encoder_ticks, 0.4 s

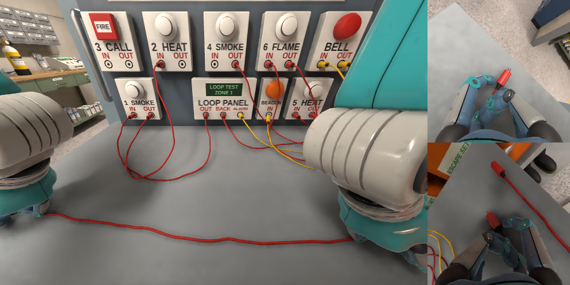R joints 105 20 -134 125 86 -67 24, 277 -266 12, 5 -64 -77, -3 77 -64, 0, tips 0 23 79, 17 0 123, 0 -6 96, -17 0 124. L joints 89 49 -123 125 68 -86 6, 318 352 12, 5 63 -78, 5 77 63, 0, tips 0 -24 79, 16 0 123, 0 5 96, -17 0 123. Torso joints 471. Base. Head 0 32. Camera 165 -1 247, 85 0 -53, 0 -100 0
3248,2274,524,3467,3031,1281,2321,0,0,23,79,17,0,123,0,-6,96,-17,0,124,3055,2607,650,3469,2821,1071,2115,0,0,-24,79,16,0,123,0,5,96,-17,0,123,471,0,0,2048,2048,2411

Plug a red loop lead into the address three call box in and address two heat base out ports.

3248,2274,524,3467,3031,1281,2321,0,0,23,84,17,0,124,0,-12,86,-17,0,124,3058,2607,653,3473,2824,1070,2117,0,0,-24,84,17,0,123,0,12,86,-16,0,123,471,0,0,2048,2048,2410
